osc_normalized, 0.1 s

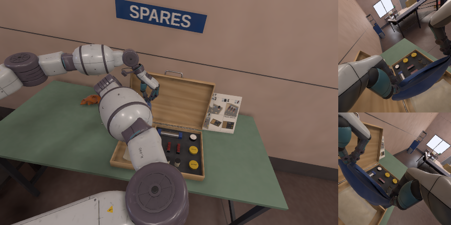R 721 -220 338, 0 0 -100, 59 -81 0, 0, tips 21 46 154, 30 61 155, 7 59 154. L 914 -130 337, -1 1 -100, -40 91 1, 0, tips 22 -44 154, 30 -61 154, 11 -61 154. Base. Camera 296 -562 928, 67 31 -67, 52 -84 13

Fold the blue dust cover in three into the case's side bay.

[0.000, 0.000, 0.000, 0.000, 0.000, 0.000, 1.00, 0.000, 0.000, 0.000, 0.000, 0.000, 0.000, 0.000, 0.000, 0.000, 0.001, -0.003, 0.001, 0.000, 0.000, 0.000, 1.00, 0.000, 0.000, 0.000, 0.000, 0.000, 0.000, 0.000, 0.000, 0.000, 0.000, 0.000, 0.000]
